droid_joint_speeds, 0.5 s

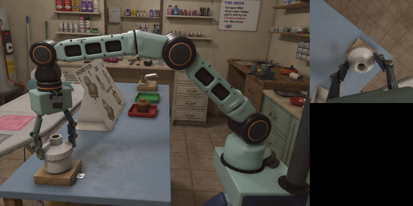R joints -11 43 -8 55 6 82 48, 644 78 961, 0 0 -100, 69 73 0, 88. Torso joints 237. Base. Camera 387 727 1329, -5 -95 -32, -100 4 3

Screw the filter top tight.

[-0.18, 0.03, -0.38, 0.01, 0.26, 0.01, 1.89, 0.43, 0.000, 0.000, 0.000, 0.000]
